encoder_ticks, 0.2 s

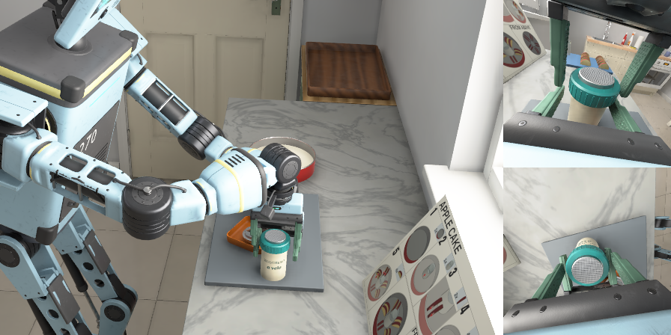R joints 93 16 -76 68 -106 95 131, 576 -101 112, 0 -1 -100, -99 -15 0, 86. L joints 62 2 -43 52 -73 55 -84, 579 -101 77, 9 -98 -20, -100 -9 -1, 81. Torso joints 480. Camera 775 -1301 1045, -18 84 -52, 97 23 3
3105,2226,1185,2817,838,3129,3538,86,2754,2073,1562,2634,1223,2669,1089,81,480

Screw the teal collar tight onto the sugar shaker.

3105,2225,1187,2816,837,3129,3552,100,2749,2077,1558,2648,1214,2652,1100,100,480
